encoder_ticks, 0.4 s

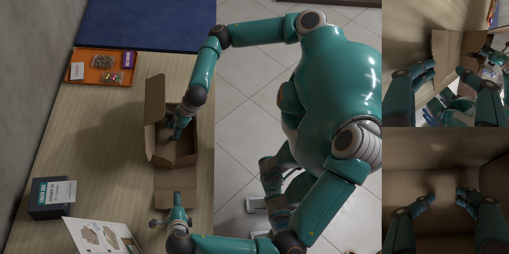R joints 79 35 -65 96 -131 90 -16, 533 -56 22, 35 -7 -94, -1 -100 7, 39, tips 0 -29 145, 12 28 147, -12 27 146. L joints 46 47 -8 71 -82 92 -81, 524 251 52, 0 -78 -62, -3 -62 78, 39, tips 0 29 145, 12 -27 146, -12 -27 146. Torso joints 451. Base. Camera 552 753 1171, -7 -58 -81, -100 5 4
2944,2441,1307,3137,561,3067,1870,39,0,-29,145,12,28,147,-12,27,146,2574,2578,1952,2859,1116,3093,1129,39,0,29,145,12,-27,146,-12,-27,146,451,0,0,2048

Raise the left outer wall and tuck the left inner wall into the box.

2935,2439,1298,3125,552,3052,1864,57,0,-41,147,12,28,147,-12,38,149,2604,2598,1921,2945,1081,3092,1233,34,0,30,145,12,-22,146,-12,-24,146,450,0,0,2048
